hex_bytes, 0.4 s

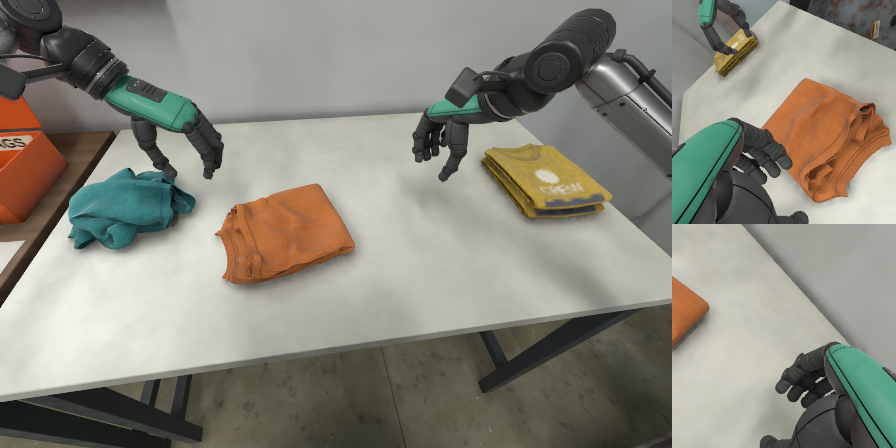R 166 284 393, -1 100 0, -41 0 91, 42, tips 14 18 124, 21 75 125, 4 75 126, -13 75 122, -28 77 109. L -229 283 367, 0 100 -1, -100 0 -7, 42, tips 15 -18 124, 21 -75 125, 4 -75 125, -13 -75 122, -28 -77 110. Base. Head -4 36. Camera 421, 1 74 67, 100 -2 0

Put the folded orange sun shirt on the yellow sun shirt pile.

8048008028008008009158008008008008008008008008008008008008008008007FF8047FD80080080090180080080080080080080080080080080080080080080080080060E800800
